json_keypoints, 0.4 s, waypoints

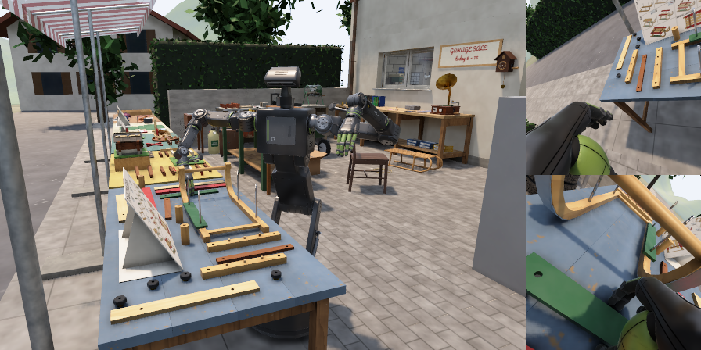R 316 -436 14, 1 1 -100, 71 70 1, 58, tips 15 11 124, 24 83 125, 7 83 125, -10 40 66, -21 39 59. L 382 385 311, 0 0 -100, -100 9 0, 96, tips 15 12 123, 21 -106 124, 4 -106 125, -13 -107 122, -28 -104 102. Base. Camera 1860 658 592, -89 -38 -25, -39 92 0
{"right": {"points": [314.6, -436.4, 134.3, 288.6, -462.9, 13.8, 343.9, -408.5, 14.8], "thumb": [14.9, 10.5, 123.9], "index": [23.8, 82.8, 125.2], "middle": [6.7, 83.3, 124.9], "ring": [-9.8, 39.9, 65.9], "little": [-21.1, 39.0, 59.2]}, "left": {"points": [382.0, 385.6, 431.3, 324.2, 390.0, 311.3, 439.7, 380.1, 311.3], "thumb": [15.1, 12.0, 123.1], "index": [21.1, -105.7, 124.2], "middle": [4.0, -106.2, 125.3], "ring": [-12.5, -106.9, 121.5], "little": [-28.1, -104.4, 102.2]}, "base": [0.0, 0.0, 0.000]}

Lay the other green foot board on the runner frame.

{"right": {"points": [313.6, -436.7, 132.0, 295.1, -455.6, 11.5, 335.6, -415.7, 12.4], "thumb": [15.0, 16.8, 123.9], "index": [23.8, 77.8, 125.1], "middle": [6.7, 78.3, 124.9], "little": [-20.8, 39.1, 59.4]}, "left": {"points": [382.4, 385.2, 431.3, 324.3, 389.6, 311.4, 439.9, 379.7, 311.2]}, "base": [0.1, 0.0, 0.000]}
